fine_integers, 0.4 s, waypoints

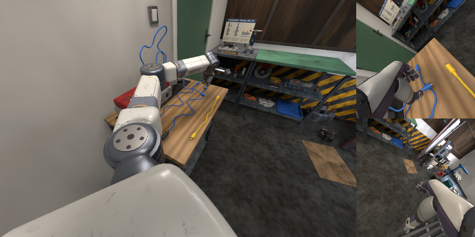R 574 -116 138, 0 0 -100, 100 0 0, 96, tips 15 -12 123, 21 106 124, 4 106 125, -13 107 122, -28 104 102. L 588 665 83, -12 16 -98, -79 -61 0, 36, tips 15 -21 124, 21 -72 126, 4 -72 125, -13 -73 122, -27 -74 110. Base. Head 64 43. Camera 86 74 482, 32 65 -69, 90 -44 0
57403,-11623,13782,-22215,-22208,-3,9600,1496,-1202,12307,2111,10564,12424,396,10632,12533,-1254,10667,12163,-2813,10436,10223,58794,66464,8327,-27281,13363,2724,3607,1469,-2114,12403,2126,-7217,12563,428,-7226,12527,-1285,-7257,12158,-2706,-7422,10953,0,0,0,11171,7559

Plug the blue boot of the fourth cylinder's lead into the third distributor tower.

57416,-11611,13788,-22216,-22206,1,9600,1492,-1200,12307,2112,10562,12425,393,10631,12533,-1256,10666,12164,-2814,10434,10224,58480,66940,4260,-27428,13064,2950,2183,1598,-3288,12287,2124,-6350,12442,431,-6728,12505,-1285,-6957,12158,-2706,-7222,10953,-5,7,-2,11167,7560
